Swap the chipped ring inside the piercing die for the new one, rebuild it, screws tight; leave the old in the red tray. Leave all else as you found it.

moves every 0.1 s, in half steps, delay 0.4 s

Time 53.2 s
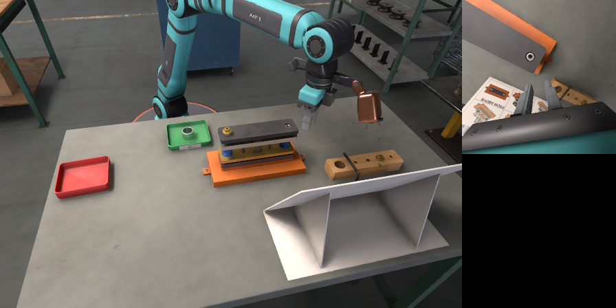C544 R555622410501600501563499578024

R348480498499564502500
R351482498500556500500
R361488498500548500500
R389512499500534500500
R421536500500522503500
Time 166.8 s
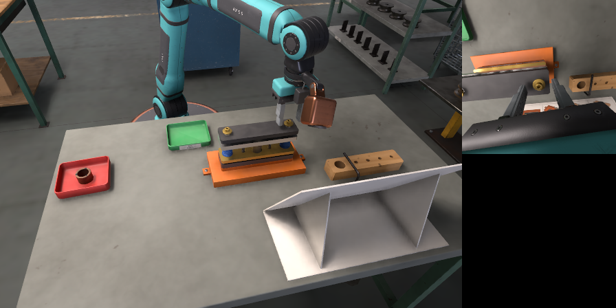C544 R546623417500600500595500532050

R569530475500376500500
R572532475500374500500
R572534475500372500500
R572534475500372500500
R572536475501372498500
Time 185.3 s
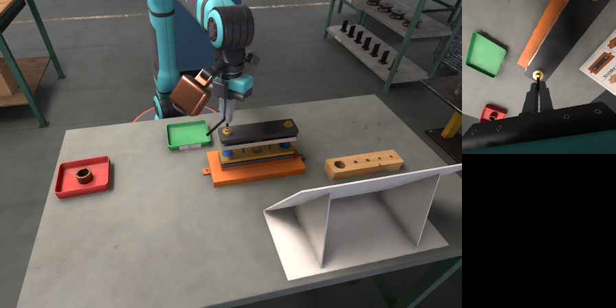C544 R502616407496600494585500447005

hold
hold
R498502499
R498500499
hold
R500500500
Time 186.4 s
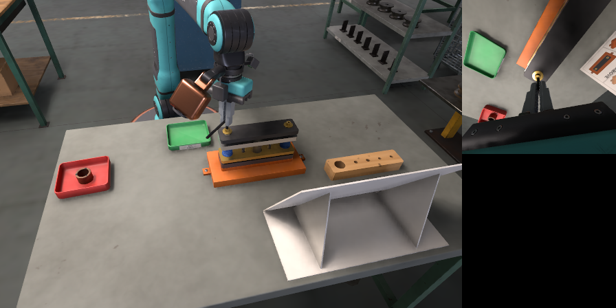C544 R502618407496600494585500447005

hold
R493498505
hold
R493498502
hold
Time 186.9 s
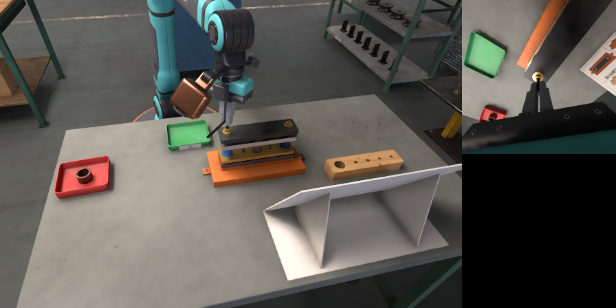C544 R502618407496600493585500447005

R494498498
hold
R497498497
R498500499
R502500501
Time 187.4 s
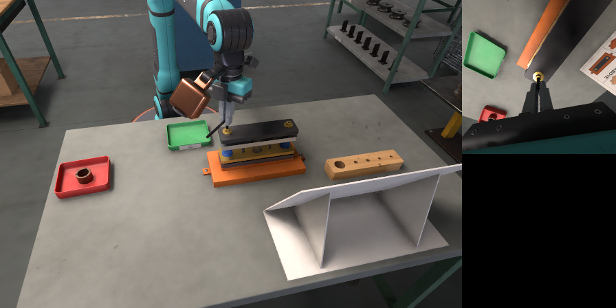C544 R502618407497600493585499447005

R502500504
R500504506
R499506504
R499506504
hold
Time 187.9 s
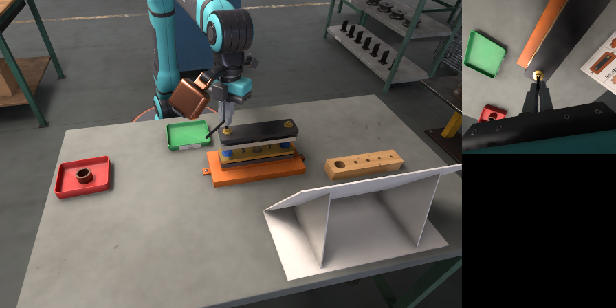C544 R502618407496600494585500447005

hold
R500504500500494500500
R500500497501488498500
hold
R501500498
R503500503
hold
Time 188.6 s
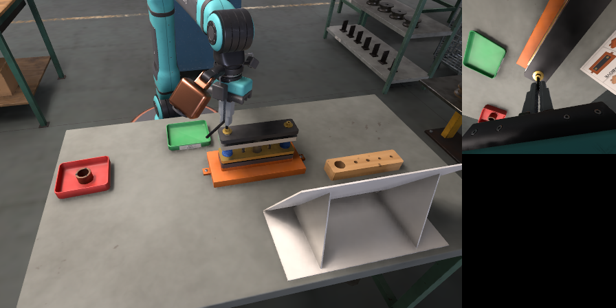C544 R502618407496600493585500447005

R502500507
hold
R499500507500500500500
R498500509
R496500507
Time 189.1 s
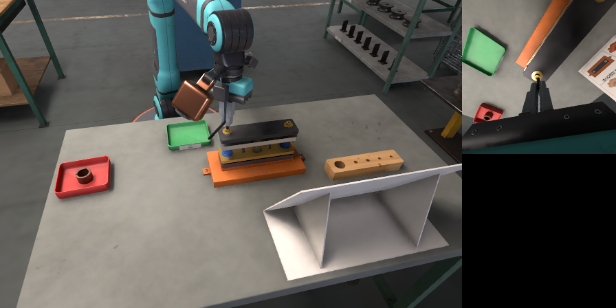C544 R502618407497600493588500452005

R493500508
R493500505
R492500503
R493500502
R493500499
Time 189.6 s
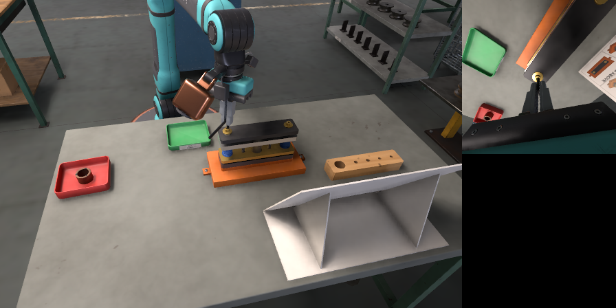C544 R502618407497600493588500452005

R494500498
R495500496
R498500496
R498500496
R501500496
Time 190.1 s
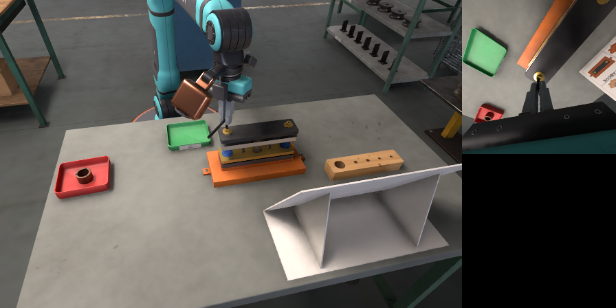C544 R502618408497600493588499452005

R501500498
R502500501
R500500506
R502504507
R500506506
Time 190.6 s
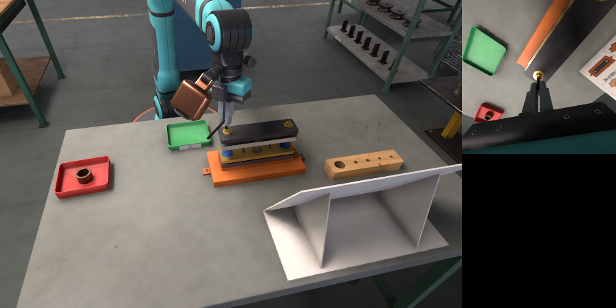C544 R501618407497600494588500452005

hold
hold
R499496504500506500500
R499486504500510500500
R499484504500510500500
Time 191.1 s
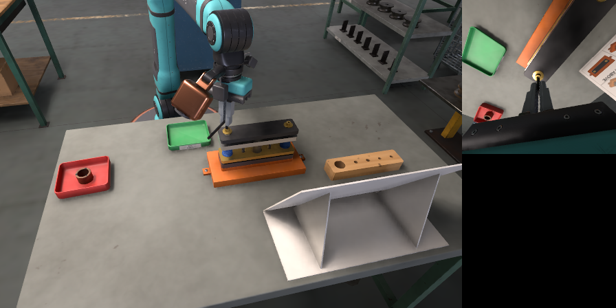C544 R502618407497600493588500452005

R499484504
hold
hold
hold
hold
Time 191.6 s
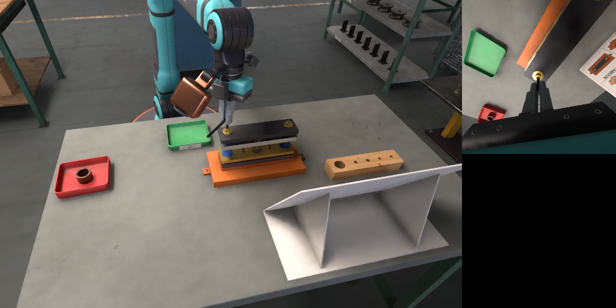C544 R502617407496600493586500448005

hold
R499504502
R499510502
R499514502
R497514503
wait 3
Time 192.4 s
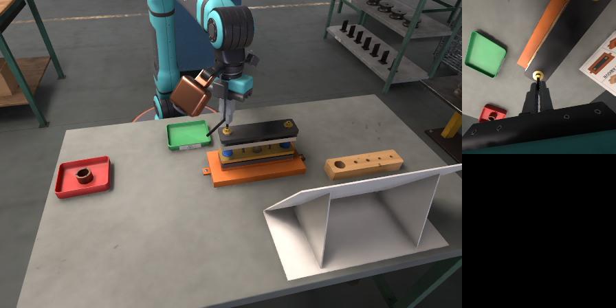C544 R502617407496600493585500448005

hold
R497498500500500500540
R497498500500500500540
R499498502500500500540
R499496502500500500540
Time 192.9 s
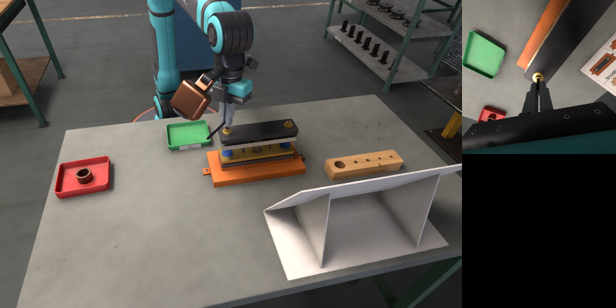C544 R502619407496600493585500448005

R497496503500500500523
R497496503
hold
hold
R481500489507494495500
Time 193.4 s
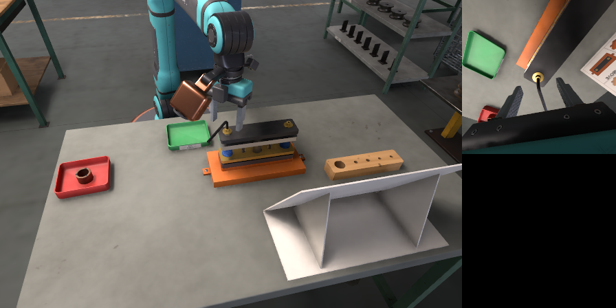C544 R502619407496600493585500448070

R457502476514488493500
R419502480515478492500
R395502502510470495500
R405498555504462498500
R443496599500458500500
R518498598500454500500
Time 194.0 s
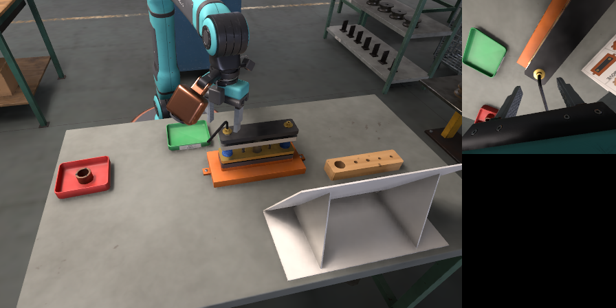C544 R499619405498600497587500451070

R581498562500452500500
R602500480500450500500
R582500409500452500500
R510500379500452500500
R439500391501452498500
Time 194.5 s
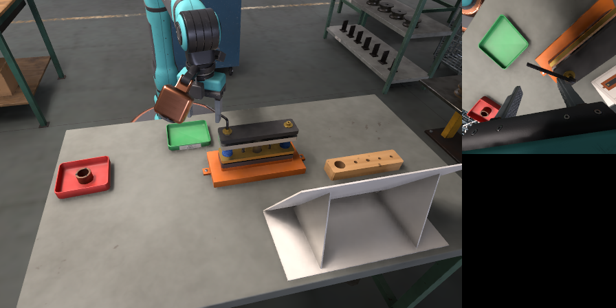C544 R488619416500600500597500474070

R395498462501452498500
R396496534498452499500
R461496585498452499500
R535496594497452500500
R596498539500452500500
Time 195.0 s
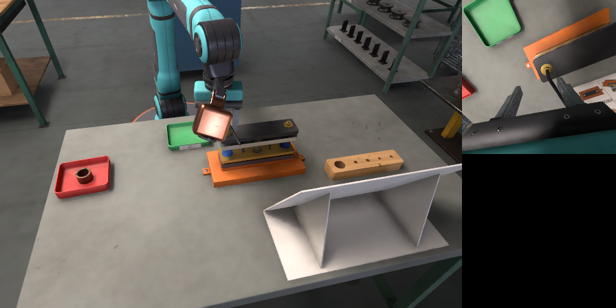C544 R495620401500600501600500506070

R615500468500452500500
R573500401500452500500
R507502373500452500500
R436500412500452500500
R396498476501452498500
